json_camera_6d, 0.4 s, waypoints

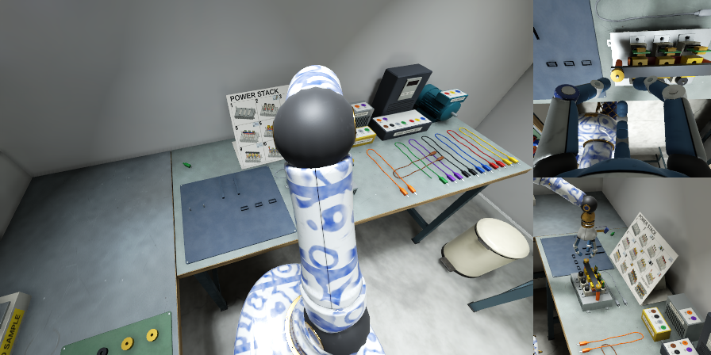R 126 -49 728, 0 66 75, 97 19 -17, 38, tips 0 -27 146, 24 13 146, -23 14 146. Base. Camera 691, 0 -65 -76
{"arm": {"position": [0.126, -0.049, 0.728], "rotation": [0.255, -0.728, 0.636, 0.967, 0.190, -0.169], "gripper": 0.038, "thumb": [0.000, -0.027, 0.146], "index": [0.024, 0.013, 0.146], "middle": [-0.023, 0.014, 0.146]}, "base": [0.000, 0.000, 0.000]}

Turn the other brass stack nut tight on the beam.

{"arm": {"position": [0.179, -0.065, 0.694], "rotation": [0.255, -0.728, 0.636, 0.967, 0.190, -0.169], "gripper": 0.039, "thumb": [0.000, -0.028, 0.146], "index": [0.024, 0.013, 0.147], "middle": [-0.022, 0.014, 0.146]}, "base": [0.000, 0.000, 0.000]}
